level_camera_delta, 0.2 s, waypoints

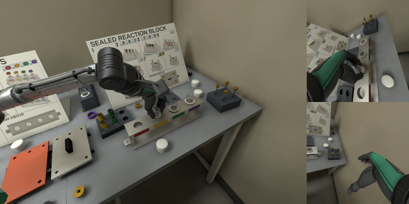R 326 83 232, 0 100 1, 32 0 95, 96, tips 15 -12 123, 21 106 124, 4 106 125, -13 107 122, -28 104 102. L -19 301 312, 0 100 0, -57 0 -82, 20, tips 15 -28 124, 24 -62 125, 7 -63 125, -11 -43 56, -22 -42 51. Base. Head 24 27. Camera 389, -6 64 77, 100 10 0

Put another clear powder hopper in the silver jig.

R500500500 L500503500500500500485t502479494i498512496m500509496r500500500l501501501 B500500500
